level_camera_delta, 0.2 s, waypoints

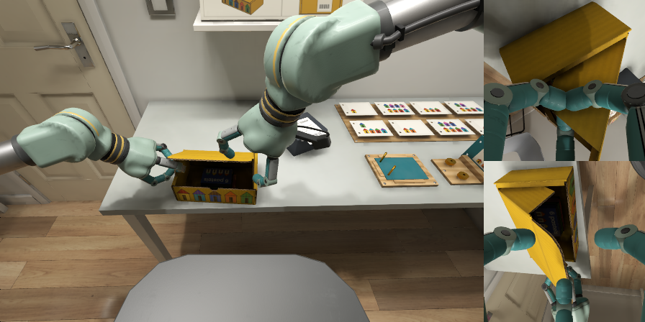R 17 325 303, -23 94 25, -63 4 -77, 63, tips 0 -39 141, 34 20 141, -35 20 141. L -168 438 374, 53 78 33, -25 -23 94, 2, tips 0 8 129, 6 -2 129, -12 -5 135. Base. Head 0 47. Camera 531, 0 73 68, 100 0 0

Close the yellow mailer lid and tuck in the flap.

R457489520492522491505t500497502i501501502m499501502 L501501500500501500509t500485489i480509480m527515470 B500500500 E500500
